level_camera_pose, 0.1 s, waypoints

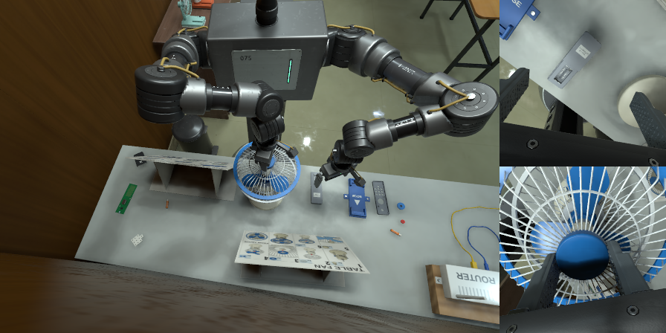R 22 751 379, 1 100 0, -31 0 -95, 52. L 266 862 353, 0 100 -1, -93 -1 -37, 110. Base. Camera 1095, -4 90 43, 100 5 0
R506688345501600500469500405052 L566716338500600499407499463110 B500500500

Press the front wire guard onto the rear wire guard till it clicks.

R505698345501600500468500405042 L566715338500600500407500463110 B501500501
